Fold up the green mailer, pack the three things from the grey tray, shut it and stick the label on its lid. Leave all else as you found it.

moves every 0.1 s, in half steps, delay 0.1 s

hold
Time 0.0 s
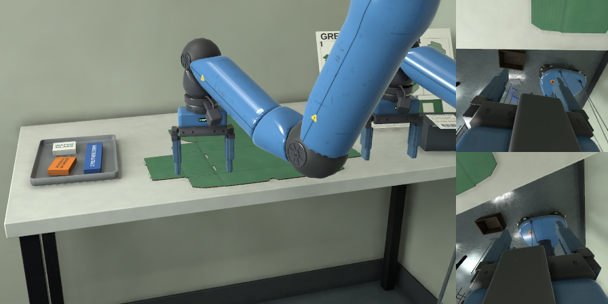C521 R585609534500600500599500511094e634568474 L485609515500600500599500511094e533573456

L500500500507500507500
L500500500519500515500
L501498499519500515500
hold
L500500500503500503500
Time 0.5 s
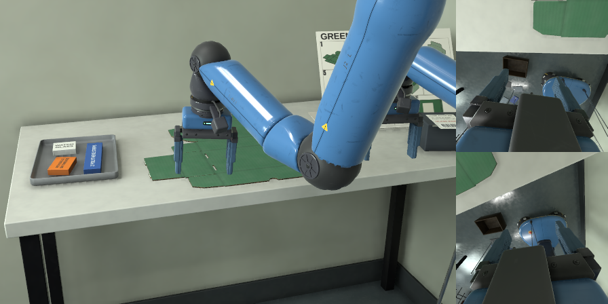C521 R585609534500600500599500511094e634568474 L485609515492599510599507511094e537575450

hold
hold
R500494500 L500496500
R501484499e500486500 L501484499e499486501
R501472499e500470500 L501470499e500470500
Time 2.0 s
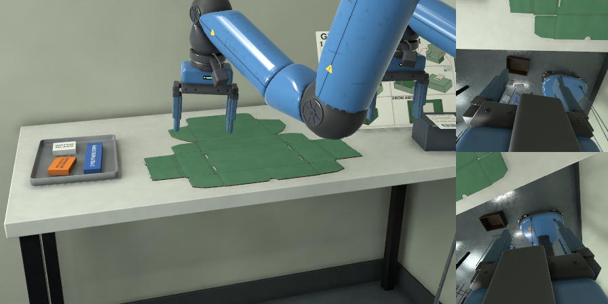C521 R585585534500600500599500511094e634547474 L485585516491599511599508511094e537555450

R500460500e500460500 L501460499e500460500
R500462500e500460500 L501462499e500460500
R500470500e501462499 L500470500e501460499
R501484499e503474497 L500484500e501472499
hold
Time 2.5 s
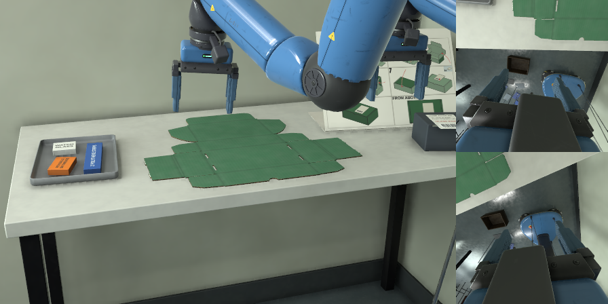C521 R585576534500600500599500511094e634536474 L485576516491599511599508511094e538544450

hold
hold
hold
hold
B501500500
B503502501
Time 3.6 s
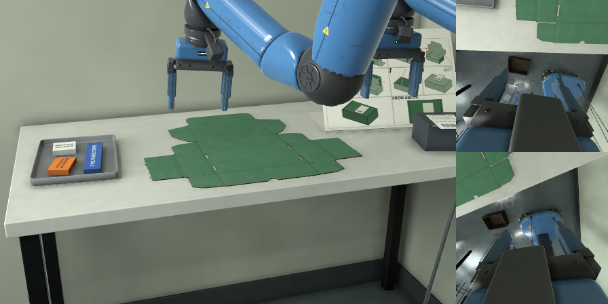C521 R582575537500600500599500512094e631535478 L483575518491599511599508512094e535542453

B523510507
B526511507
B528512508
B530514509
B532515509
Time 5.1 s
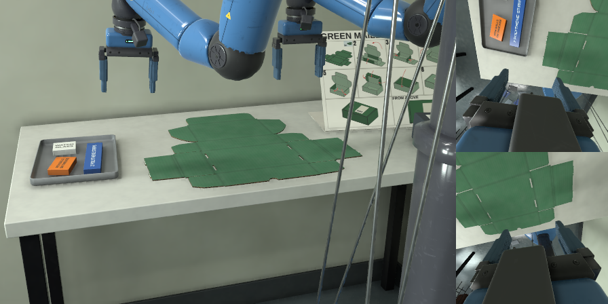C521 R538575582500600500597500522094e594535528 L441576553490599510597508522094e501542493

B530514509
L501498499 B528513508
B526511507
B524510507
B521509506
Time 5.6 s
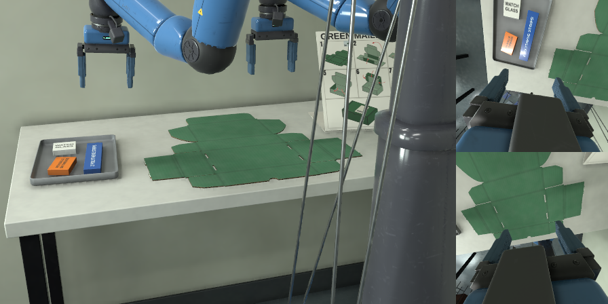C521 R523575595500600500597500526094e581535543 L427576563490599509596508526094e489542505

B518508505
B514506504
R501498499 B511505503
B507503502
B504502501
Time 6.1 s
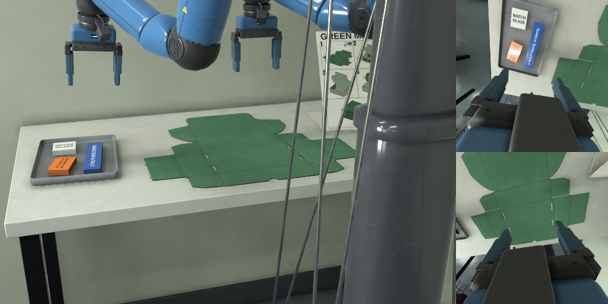C521 R515576602500600500596500527094e574535551 L419576568490599509596508527094e482542511

hold
hold
hold
hold
hold
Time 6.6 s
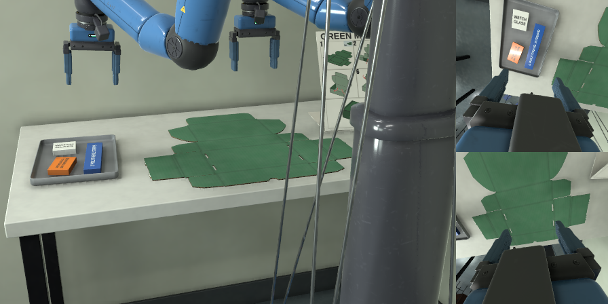C521 R514575603500600500596500527094e573535552 L419575568489599509596508527094e481542512

R519526512499500501460 L522522515500500497460
R542556522500500503460 L547544529497500494460
R561576531500500503460 L566560541495500493460
R570584537499500504500 L576566548497500492500
R571590538499500504500 L579570550498500493500
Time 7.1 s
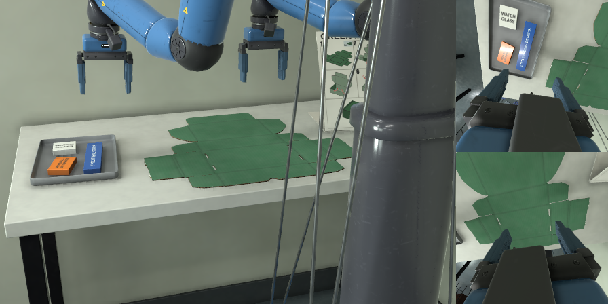C521 R522586607499600500596501528094e578537551 L427584574493599507596505527094e485543512

R568590538499500504500 L579572550498500493470
R567590537499500504500 L579574547498500490500
R567586537502498504460 L576574548498500490500
R558574531500498503473 L576572548497500492500
R544558524500500503500 L576570548497500492500
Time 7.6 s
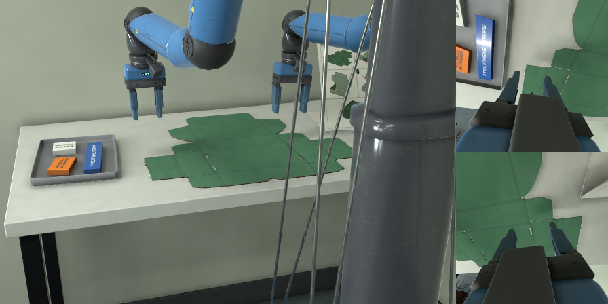C521 R541611618494600498596506528063e587539553 L449604587501600504596498528050e489543516

R525532514 L566560541500500492500
L548546533500498494500
L526524519
L509504505501500499500
hold
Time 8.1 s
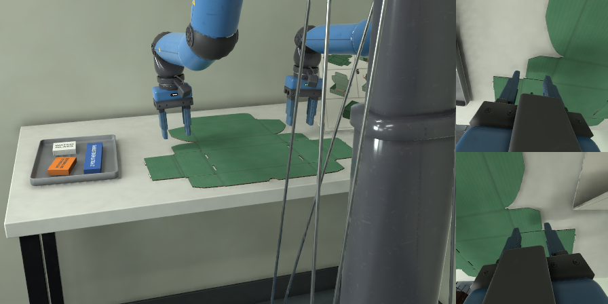C521 R547619621493600498596507528050e589539555 L464619597506600501596494529050e490540524

hold
R503532506 L503534506
R506562511 L505562513
R503548508 L505548510
R499520504 L502520504
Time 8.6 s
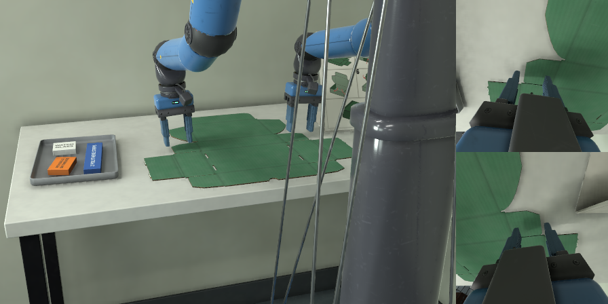C521 R547626622493600498596507528050e587537559 L465625598506600502596493528050e489539528

R500508500 L501508499
R500504497 L501504499
hold
L501504499499500499500
hold
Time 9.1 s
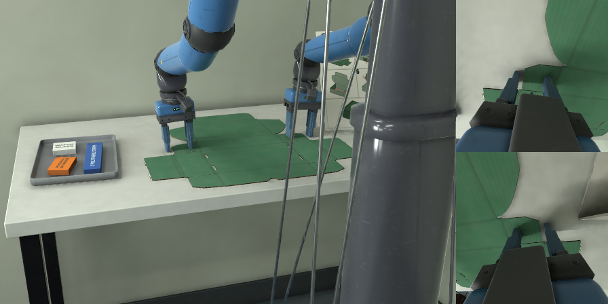C521 R547628623493600498596507528050e586536561 L465628599506600503596494528050e489538530

hold
R490504493 L513504501
R481502491 L521502503
R481488491 L519488503
R487474496500500500500 L510474504
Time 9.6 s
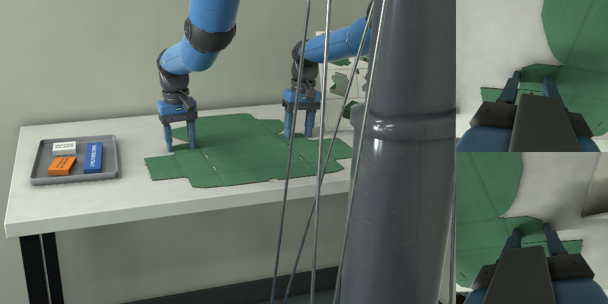C521 R546628622494600498596506528051e585535561 L467628599506600502596494528050e489538530

R484468496501500496500 L513468504499500504500
R483468495502500491500 L516470504498500511500
R480472492502500489500 L520474505496500513500
R481478494502500491500 L517480505498500509500
R504496501499500507500 L496498499502500491500
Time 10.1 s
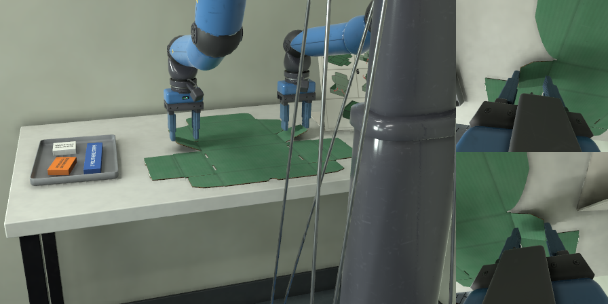C521 R544621621502600501596497528052e583536558 L469621600497600499596503528051e493540527

R527516509493500523500 L473518491506500476500
R527532509493500526500 L471532493507500474500
R513540504494500522500 L486538498506500478500
R494530497 L506528500
R481508494 L519508503
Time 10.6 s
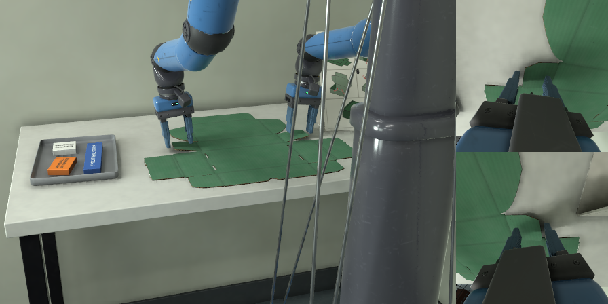C521 R547626622488599496595512528050e588537559 L465626599512599503595488528050e488538529

R478478494503500497500 L523482505500500506500
R481458494502500491500 L520458505499500510500
R473452491503500494500 L527452506
R467456489 L536456508499500501500
R463460488500500500500 L539462511
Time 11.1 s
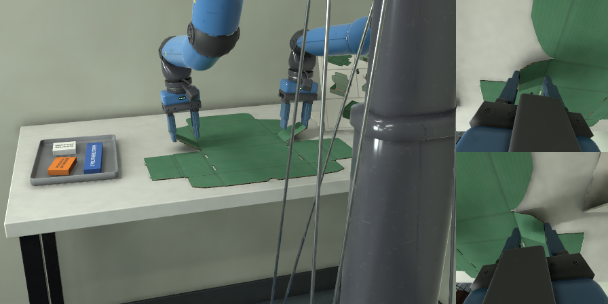C521 R542620621492600498596509528051e586537557 L470620600508600503596491528050e491540526

R458466489 L540468512
R454478488499500504500 L544478514501500496500
R451492485498500509500 L550490513502500491500
R450502484496500510500 L553500513502500489500
R448508485495500514500 L552506515505500486500
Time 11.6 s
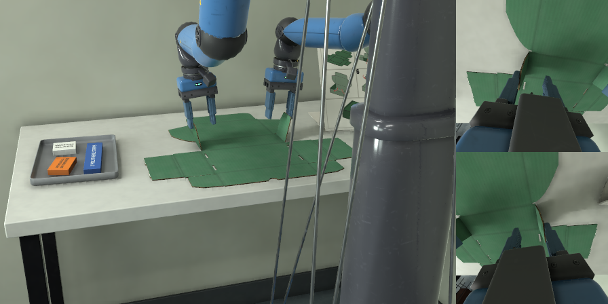C521 R531613618489599497595511528050e583537556 L482613604511599503595489528050e495541525

R450516487494500519500 L547516513506500481500
R456526486494500522500 L543528512505500477500
R464536489493500526500 L537536512507500474500
R471540493493500529500 L527540509509500473500
R484534496 L516534504505500483500
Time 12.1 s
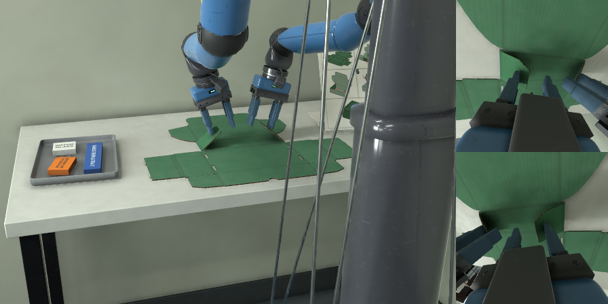C521 R518619614472596491592530527050e579534559 L494619607528596508592470527050e495540528

R496516499 L504516501501500496500
R513480504504498484500 L487478496496500516500
R531448507508498467500 L470448489490500534500
R549448512511500464500 L455450484490500537500
R553468513509502470500 L450468484491500530500
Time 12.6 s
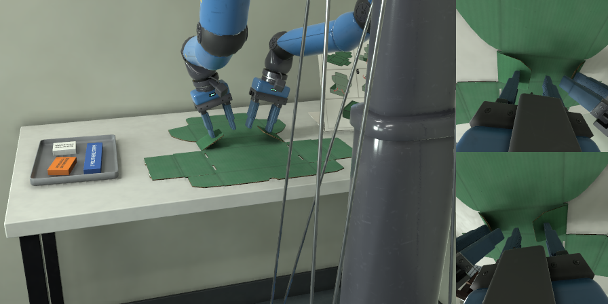C521 R519618615476597492593525528050e579534559 L493618607524597507593475527050e496540527

R534486510505502483500 L466486490495500517500
R513496506 L487496499
L497500500
hold
hold
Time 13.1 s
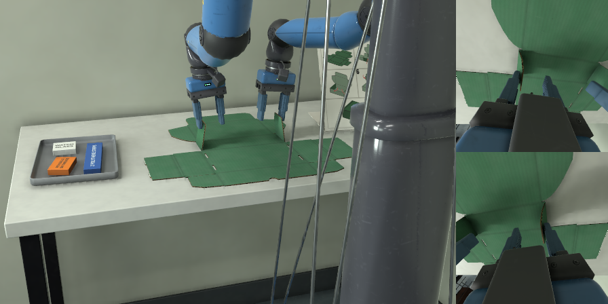C521 R526614617489599497595511527050e580535557 L486614605510599503596489528050e496541526

R504498493501500499500 L498500493
R524500473 L493502466499500501500
R547504451500500497500 L487502434
R565506432501500496500 L483504409499500504500
R571506419501500496500 L481506393
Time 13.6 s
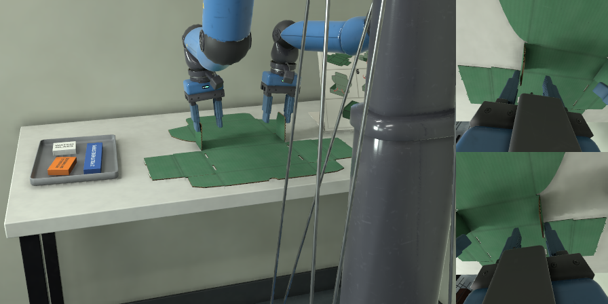C521 R531614612491600497596510528050e585540551 L484614598509600502596490528050e497543519

R574510410 L484510387500500503500
R571514410500500497500 L488514386500500503500
R567518409 L492518387
R564520409 L495520390
R561522409 L495520393
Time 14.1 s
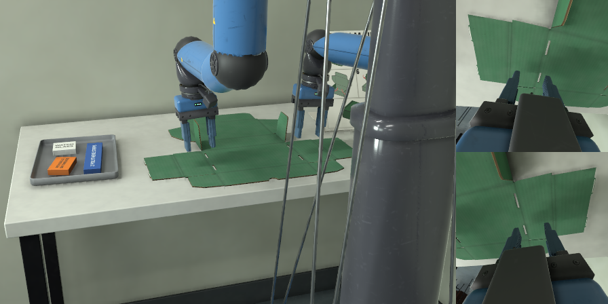C521 R551617588493600498596507528050e603547527 L480617567507600503596493528050e504547492

R557524417 L496522401
R538536443 L498536434
R516548474 L500548470
R501540493 L501542493
R496522502 L500524503
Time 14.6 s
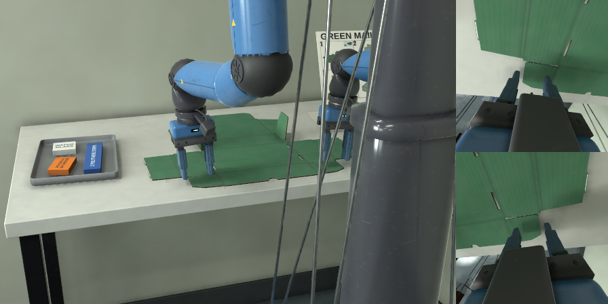C521 R563626570493600498596507528050e615547512 L480626546507600503596493528050e512546477

R492508500 L504510504
R489504498 L510506504
R484504496 L516504506
R483502498 L517502508
R486488498 L513490506
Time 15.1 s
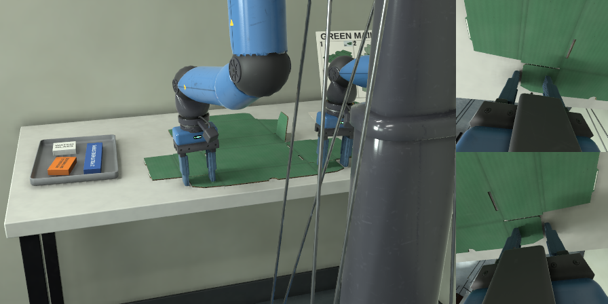C521 R561628570495600499596506527051e615547513 L481628546505600502596494528050e511546477

R490474499 L510474504
R486468498501500499500 L513468504499500504500
R483468495502500491500 L516470504496500510500
R480472495504500487500 L520474505498500511500
R481478497502500491500 L519480503499500507500
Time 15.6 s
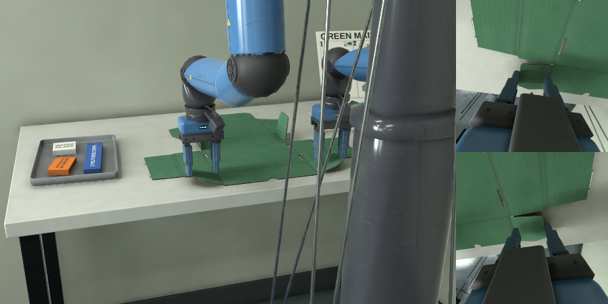C521 R559622569500600500596501527052e615547514 L483622547500600500596500528051e510545475

R503496503498498509500 L496498496502500491500
R526514510494498524500 L473518491506500476500
R527532509493500526500 L474532493507498474500
R514540502494502522500 L490538496506498478500
R494528497 L507528501502500489500
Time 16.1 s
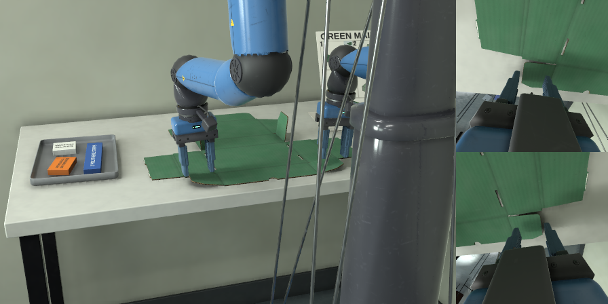C521 R562624570492600497596509528050e616546511 L480624546508600503596492528050e512546476

R481508494 L516508506
R478482494501498496500 L520482505499500504500
R480460495502500491500 L520460505498500509500
R473450494503500494500 L527452506497500506500
R464454492 L536456508
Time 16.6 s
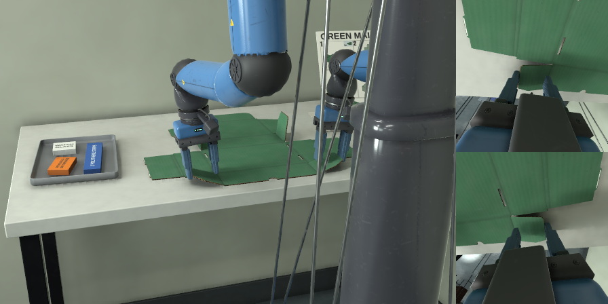C521 R559623569491600497596509527051e616546512 L483623547509600503596490528051e511545476

R460460490 L540462510500500500500
R458466489 L542468511501500499500
R454478488499500504500 L544478514501500496500
R450492487498500509500 L549492515502500491500
R448502485498500511500 L552500515504500487500
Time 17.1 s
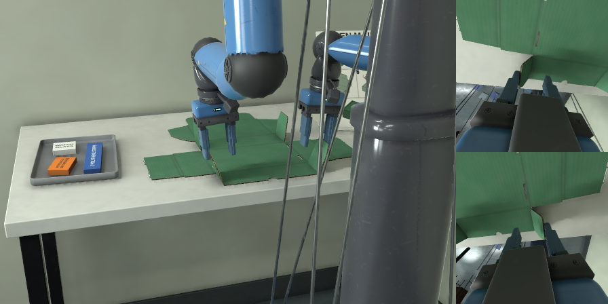C521 R549613566491600497596509528050e614547515 L494613550509600503596491528050e509545472

R450508484495500514500 L552506515504500484500
R451516485494500519500 L549516515506500481500
R454526488493500523500 L544526514507500477500
R463536490493500526500 L536534511507500474500
R474540493493500526500 L527540509507500474500
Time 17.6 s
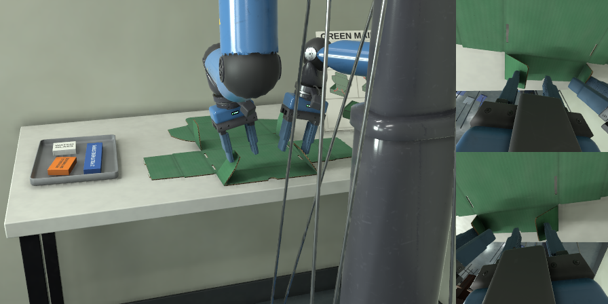C521 R535617562476597493593525527050e612547518 L507617554524597507593475527050e507545473

R486534495495500517500 L517534505505500483500
R496518499499500504500 L506518500501500496500
R513480504504500484500 L487480496496500516500
R533448508510500468500 L468448490492500533500
R547450513511500464500 L454450485489500536500
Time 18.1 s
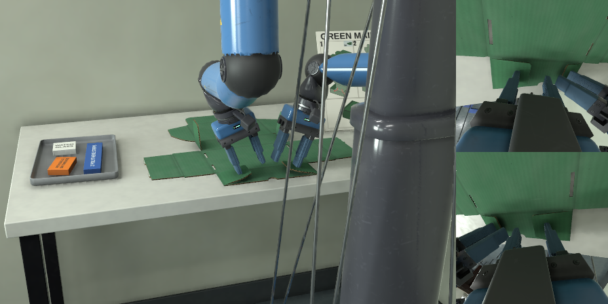C521 R532621561469595490591532526050e611547518 L510621555531595509591468526050e507545474

R552468515509500470500 L450470484491500530500
R534486510505500483500 L466486490495500517500
R513496504
R501500501500500497500
hold
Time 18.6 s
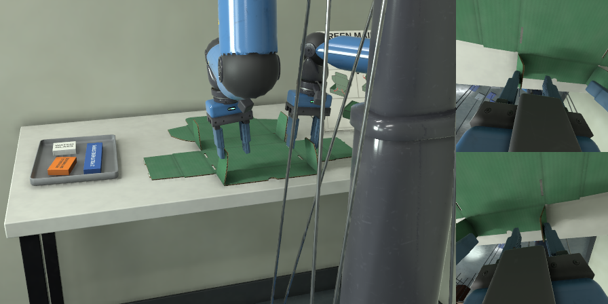C521 R542614564489599497595511528050e612547518 L501614552510599503596489527050e506545472

hold
R488504527503488494538 L475502521499500501500
R474510558504476490500 L452502540499500504500
R466512572505464488500 L447504546
R465514571505454488500 L451506539499500501500
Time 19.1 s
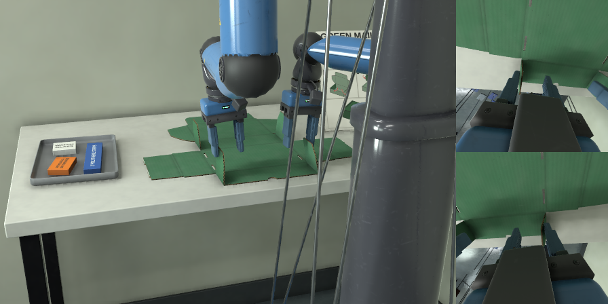C521 R539615570494600498593506536050e605547523 L496614556509600503596491527050e507546477

R470514551504442493500 L449506532499500501500
R479512529503430497500 L446506524500500503500
R482512516503426500500 L443506518500500503500
R482512514501426501500 L441508514
R482512516500426500500 L437510510
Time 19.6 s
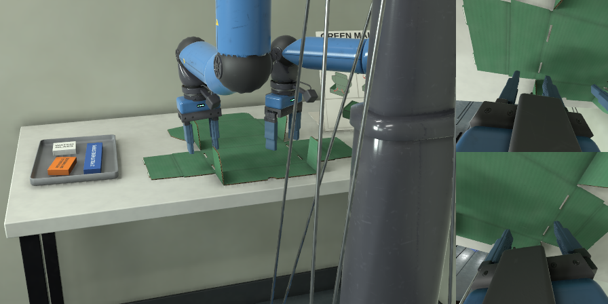C521 R531619583500600500558500581088e593545533 L481616565508600502596492527050e505547489

R481512518500426500500 L431512507
R481512518500426500500 L431514507
R482516516500428500500 L432514506
R485524513500442500500 L434512504
R490532508500458500500 L438514503
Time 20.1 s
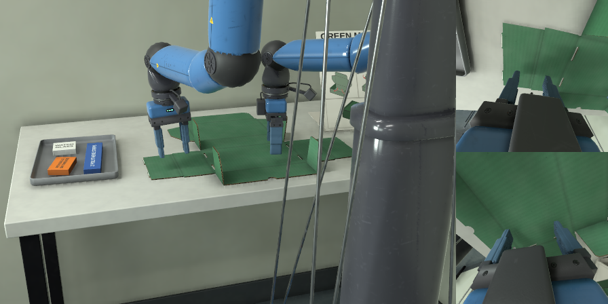C521 R526623587500600500492500600088e586543539 L463620567508600502596492527050e500547499

R496530504501478501500 L453530504
R499526501 L472544504
R501522499500500500500 L490538502
R501528499 L499526501
L503514506
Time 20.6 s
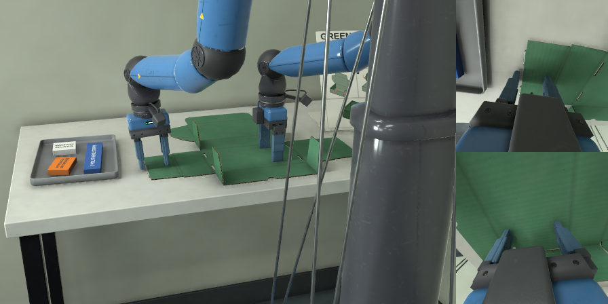C521 R525628588500600500472500596088e583541542 L453628568507600502596492527050e493546506

L509510508
L513510509
L516506509500500497500
L517494508
R501528499 L513480506500500497500
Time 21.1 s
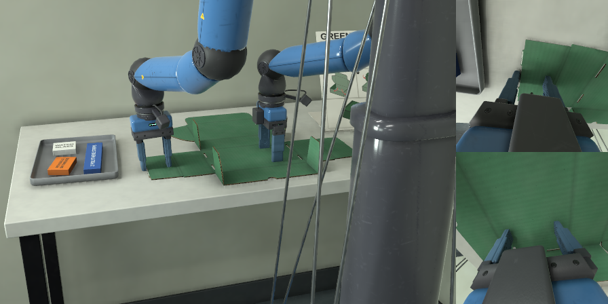C521 R525628588500600500472500596088e582541542 L454629568505600502596495528050e494546506

L513472506499500501500
L517472508498500509500
L522476509496500510500
L523478510496500510500
L526482510496500510500
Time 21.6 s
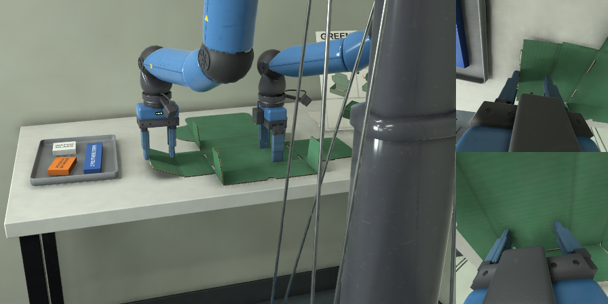C521 R525628588500600500472500596088e582541542 L456621569497600500596503528051e497547503

L526486510496500510500
L522494509
L513504506
hold
hold
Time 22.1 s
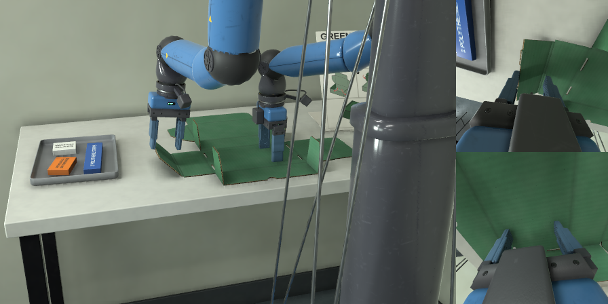C521 R525628588500600500472500596088e582541542 L459617570488599497595513528051e500547501

L486512498503500481500
L466522490507500469500
L464544489510500466500
L474560495509500470500
L496546502505500483500
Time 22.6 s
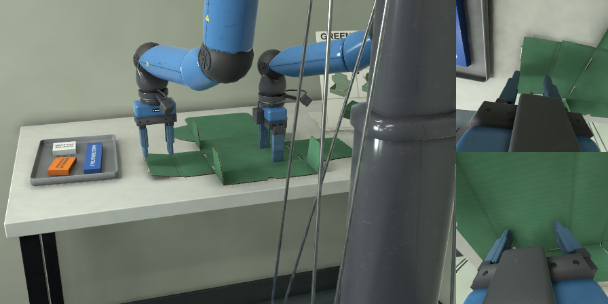C521 R525628588500600500472500596088e582541542 L454622568505600502596495528050e496546503

L513516509501500493500
L519486509501500496500
L516464509502500491500
L523456510505500483500
L530458511507500474500
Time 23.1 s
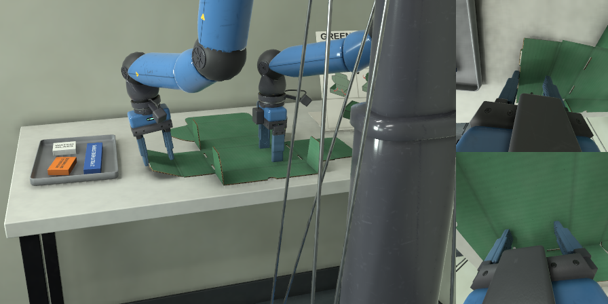C521 R525628588500600500472500596088e582541542 L456623568516599505595484528051e494546505

L536470514507500469500
L537484515508500464500
L542498517510502463500
L542504517508500464500
L536482514505500477500
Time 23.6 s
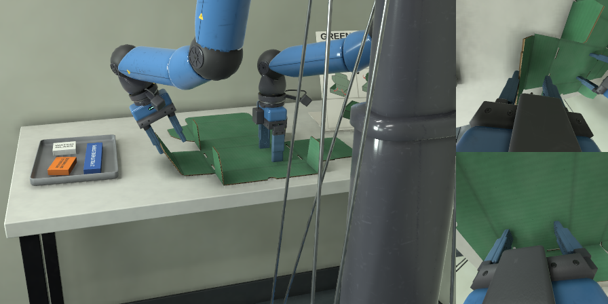C521 R525628588500600500472500596088e582541542 L465616571542590512586456525050e492546506

L535460513
L537450515
L545454519
L552462520
L558474520
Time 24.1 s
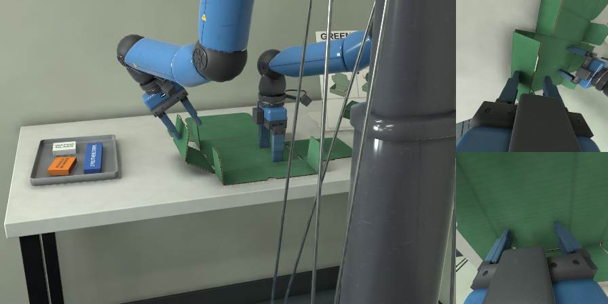C521 R525628588500600500472500596088e582541542 L475605574550585514582448524050e495546503

L560486523
L563496523500500497500
L563506523
L560510523500500500500
L548486519496500513500
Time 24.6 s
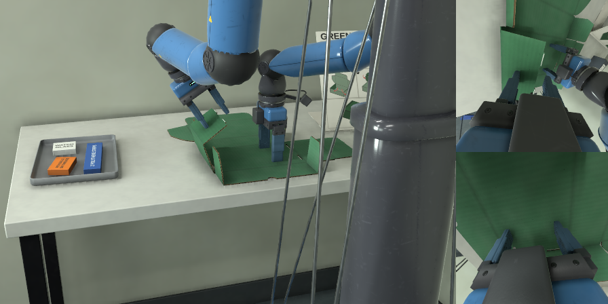C521 R525628588500600500472500596088e582541542 L492601578550585514582447524049e499547500

L530454514493500526500
L516438509491500530500
L507440507493500526500
L502462507495500514500
hold
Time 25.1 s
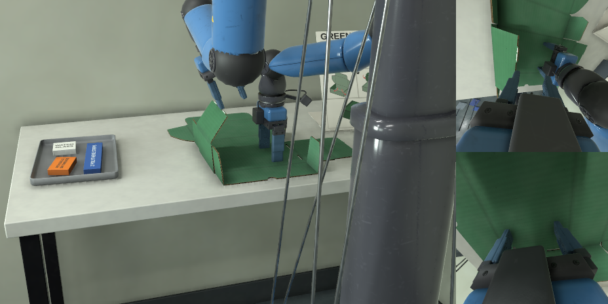C521 R525628588500600500472500596088e582541542 L500591580533594510590465526050e502547499

hold
hold
hold
hold
hold
L495504509
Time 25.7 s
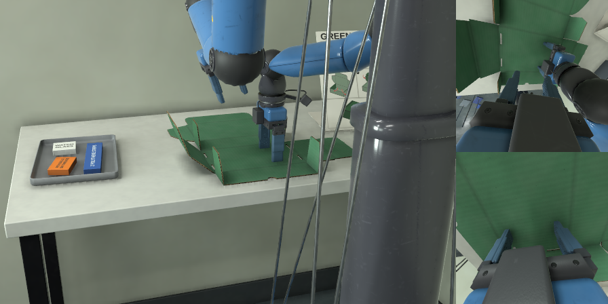C521 R525628588500600500472500596088e582541542 L501588581530595509591469526050e502547500

L493506510
hold
hold
hold
L498512476506520508490
L499524448515544516500
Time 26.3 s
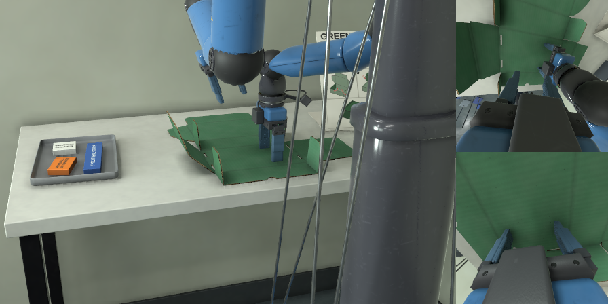C521 R525628588500600500472500596088e582541542 L500588581530595509591469526050e501547501

L498532428521558522500
L498536419524564524500
L499538415524568524500
L498538417521570525500
L494542421514572523500
